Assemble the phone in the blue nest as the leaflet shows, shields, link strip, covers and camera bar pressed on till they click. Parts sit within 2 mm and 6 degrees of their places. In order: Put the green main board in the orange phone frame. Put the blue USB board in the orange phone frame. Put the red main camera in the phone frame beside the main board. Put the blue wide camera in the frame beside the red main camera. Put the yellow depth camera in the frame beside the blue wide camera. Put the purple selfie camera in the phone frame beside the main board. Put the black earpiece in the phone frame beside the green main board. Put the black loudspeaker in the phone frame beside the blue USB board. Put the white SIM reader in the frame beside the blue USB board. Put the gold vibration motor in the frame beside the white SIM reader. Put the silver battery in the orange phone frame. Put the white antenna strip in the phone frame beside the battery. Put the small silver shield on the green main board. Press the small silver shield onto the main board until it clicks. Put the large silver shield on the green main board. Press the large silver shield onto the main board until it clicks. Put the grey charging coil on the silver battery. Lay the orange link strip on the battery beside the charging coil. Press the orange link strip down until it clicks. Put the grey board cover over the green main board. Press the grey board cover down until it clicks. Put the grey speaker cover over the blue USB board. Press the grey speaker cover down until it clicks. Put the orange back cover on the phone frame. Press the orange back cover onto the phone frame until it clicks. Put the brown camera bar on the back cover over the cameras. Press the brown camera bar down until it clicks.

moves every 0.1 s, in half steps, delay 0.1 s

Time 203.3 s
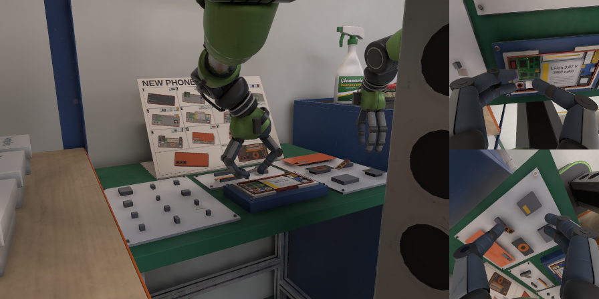C513 R595548459500600500495500400066t500458645i512541647m488541647e614464363 L516557420505600501595495531022t500520629i512481630m488481631e508472335

hold
hold
L490498488500502500500
L478496473500508500500t500500501
L467494458501522503500
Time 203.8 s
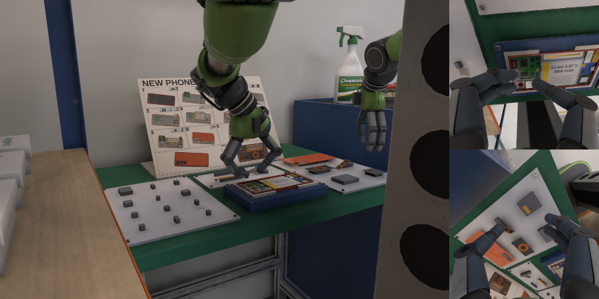C513 R594548459500600500495500400066t500458645i512541647m488541647e614464363 L515557420505600501595495530022t500520629i512481630m488481631e509472335

L461496451501538503500
L463496452499552502500
L465498457499560502500
L467498462497564501500
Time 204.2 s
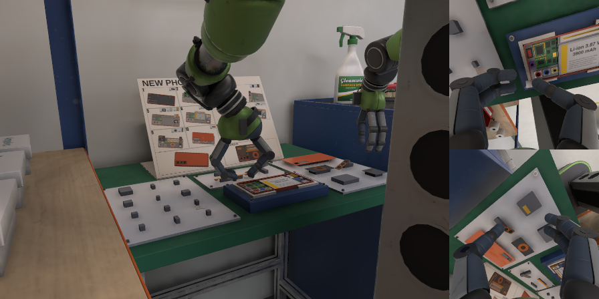C513 R595548459500600500495500400066t500458645i512541647m488541647e614464363 L509556412504600501599496509022t500520630i512481630m488481631e511471332

L470500465497566501500t500500499
L472500466497566501500
L474500467497566501500
L474500467500566500500
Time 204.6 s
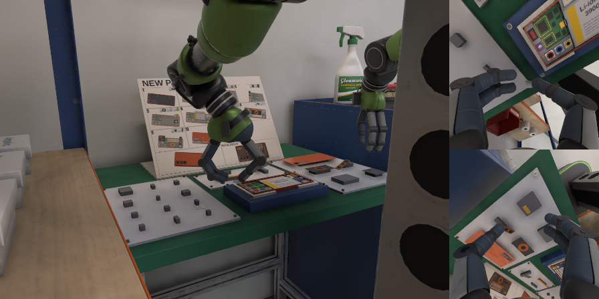C513 R594548459500600500495500400066t500458645i512541647m488541647e614464363 L504556407503600499597497477022t500520630i512481630m488481631e512472335

L473500469504566501500
L474500467509564504500
L475500465512564507500
L472502462512564509500
